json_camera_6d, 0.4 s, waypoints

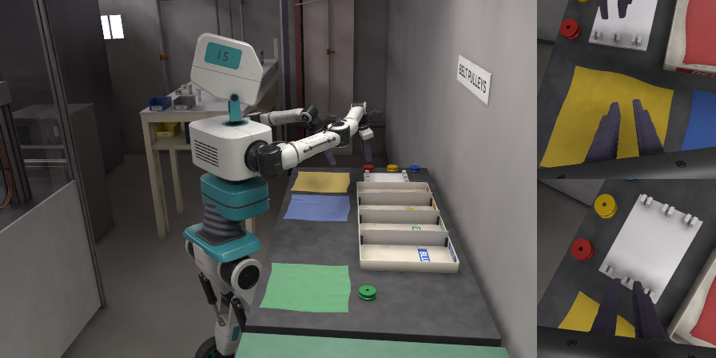R 451 -98 2228, 26 78 58, 23 53 -82, 18. L 284 -78 2196, 44 77 47, 22 42 -88, 20. Base. Camera 844, -5 -93 -36
{"right": {"position": [0.451, -0.098, 2.228], "rotation": [0.938, -0.344, 0.039, 0.228, 0.530, -0.817], "gripper": 0.018}, "left": {"position": [0.284, -0.078, 2.196], "rotation": [0.873, -0.488, -0.013, 0.220, 0.417, -0.882], "gripper": 0.020}, "base": [0.000, 0.000, 0.000]}

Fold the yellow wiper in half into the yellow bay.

{"right": {"position": [0.399, -0.084, 2.236], "rotation": [0.968, -0.238, -0.080, 0.040, 0.461, -0.886], "gripper": 0.030}, "left": {"position": [0.227, -0.076, 2.234], "rotation": [0.900, -0.410, -0.149, 0.032, 0.402, -0.915], "gripper": 0.030}, "base": [0.000, 0.000, 0.000]}
